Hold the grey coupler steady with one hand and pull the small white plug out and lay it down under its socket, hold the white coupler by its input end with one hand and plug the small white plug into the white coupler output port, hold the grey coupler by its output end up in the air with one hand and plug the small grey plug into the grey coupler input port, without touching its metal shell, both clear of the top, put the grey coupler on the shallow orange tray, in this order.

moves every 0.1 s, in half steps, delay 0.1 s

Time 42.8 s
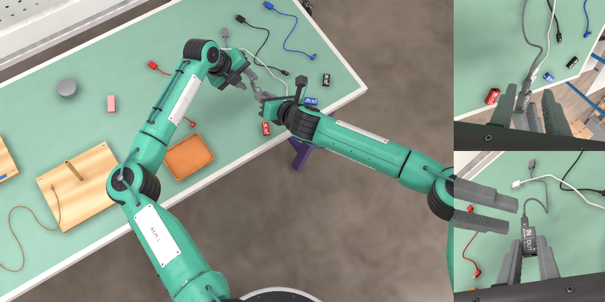C570 R529803402457560567590530531019e627744314 L523798411560580504571444543033e453761324

R528530489522496455500 L531522495481518538500
R530530490524496456500 L533520496483518538500
R527526491521496462500 L528516498485516535500
R514514494513498478500 L517506497490510520500
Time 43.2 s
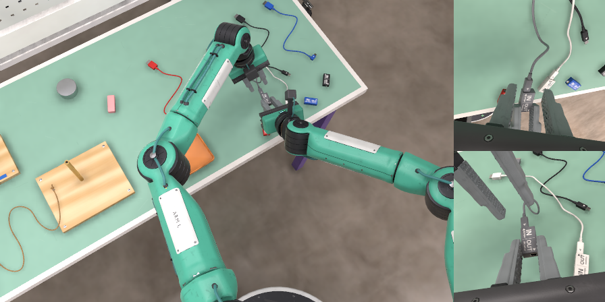C570 R535811401474559577593494536019e624743314 L530804411536592485588471538033e470756334

R504502496
hold
hold
L502498496
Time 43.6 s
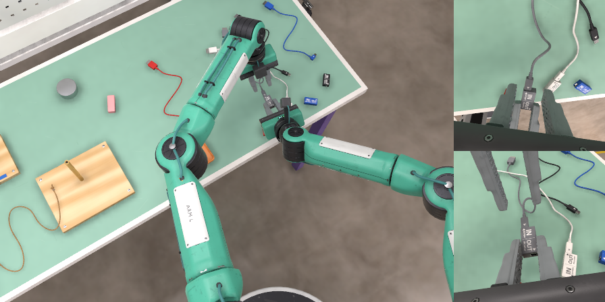C570 R537813401479556580591483537019e623743314 L532805411527594480592481535033e478754337

L504504496502500501500
L508520493502498501500
L510534489504498502500e504512500
L509534491
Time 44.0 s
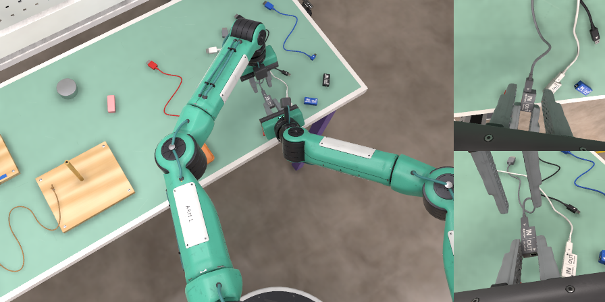C570 R537813401478556580591483537019e623743314 L532807411527594481592481535033e477755337

L506524492
L504512496
hold
L502498496
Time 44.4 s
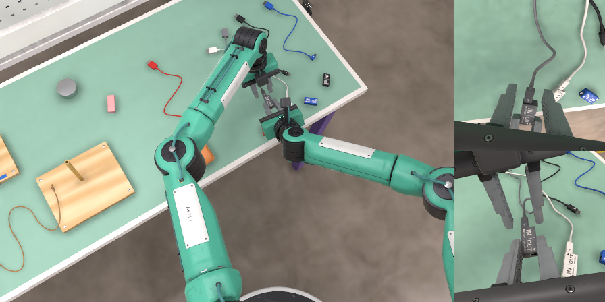C570 R537813401478556580591483537019e623743314 L533813410527595482592481535033e477757336

L502498496500500500467
hold
hold
hold
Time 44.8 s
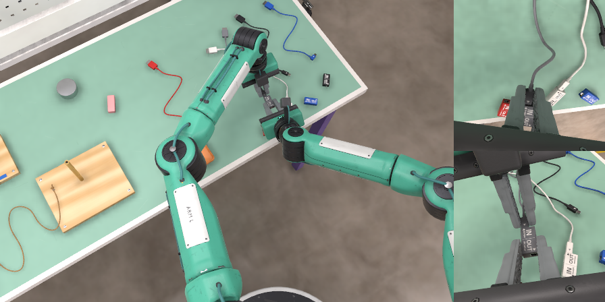C570 R537813401478556580591483537019e623743314 L534813410527595481592481535010e477757336

hold
hold
R502498496500500500525
hold
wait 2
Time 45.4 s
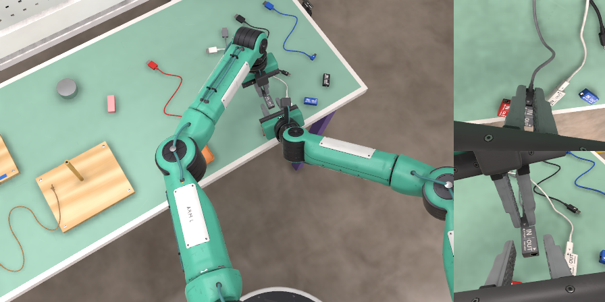C570 R537813401478556580591483537044e623743314 L534813410527595482592481535010e477757336

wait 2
R503494495
R506484483
R509472473 L490494488501504503500
R511466470 L461490462502516505500
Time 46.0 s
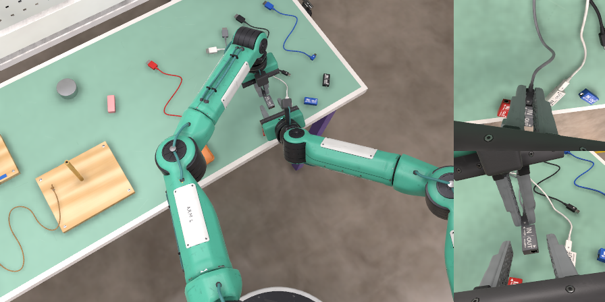C570 R537811399478556580591483537044e624743314 L533813410527595481592481535010e477757336

R508468466 L431486441504528506500
R508470466 L414486430504534506500
R507468468e515474501 L415488429503534508500
R511468470 L417492429503534508500e419488460
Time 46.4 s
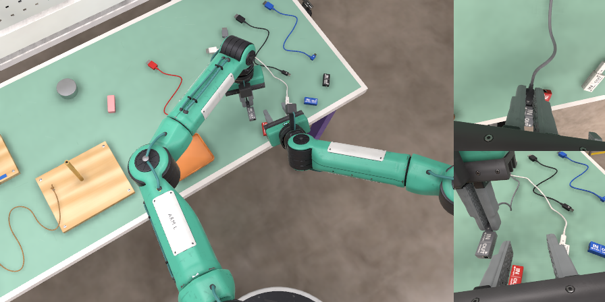C570 R539804392478556580591483537044e630738314 L519811398518596480598485516010e462757331

R511468470 L419496430503536508500
R509470469 L417502429504536509500
R511470470 L416510431504534509500
R511468470 L414516430503534508500
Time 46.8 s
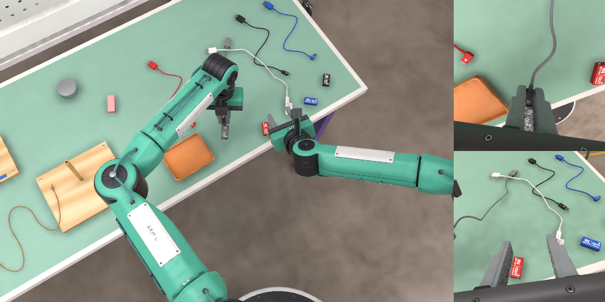C570 R541798386478556580592483537044e634732314 L502811384507598481599491490010e445755321

R509468469 L418520432503534508500
R509468469 L419522435504534509500
R508474470 L430520443503530508500
R506484483 L461510467502516505500
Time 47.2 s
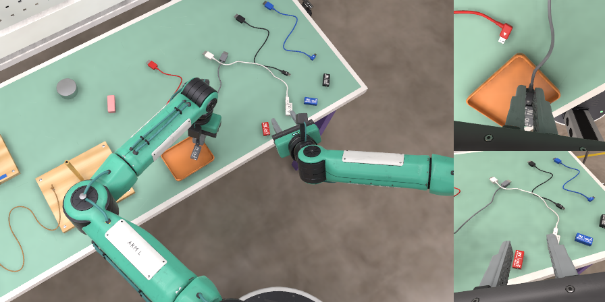C570 R542792380478556580592483537044e638728313 L484816370497599484594497466010e430753308

Re496490500 L488502487
hold
hold
L499496497500500500500
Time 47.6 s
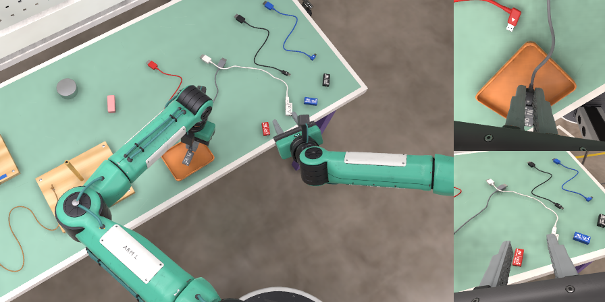C570 R543791379479556580592483537044e639725313 L481817368495599484592499462010e427752304

L500496496
hold
R502498496
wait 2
L491514496504504497500
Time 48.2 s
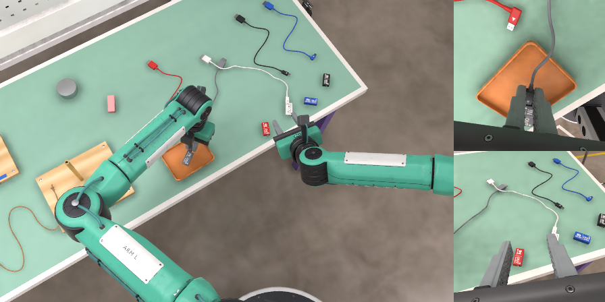C570 R543791379479556580592483537044e639725313 L481817368495599484592499462010e427752304

L482532491504506496500
R499498497 L484536492504504497500
L496526496e500500500
L503514499e505500507
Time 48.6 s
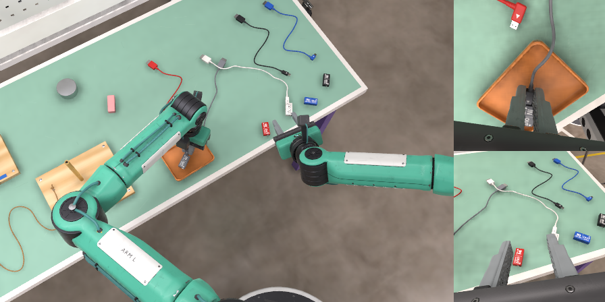C570 R543791379479556580592483537044e639725313 L478822367496599486591498459010e425752301

L503504499
hold
hold
L502498496501500498514
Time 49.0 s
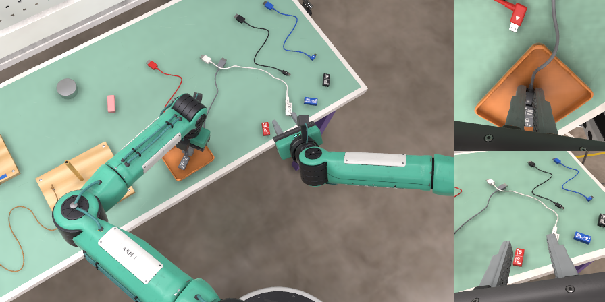C570 R543791379478556580592483537044e639725313 L478824367496599486591498459010e425752302

hold
hold
hold
L501494498
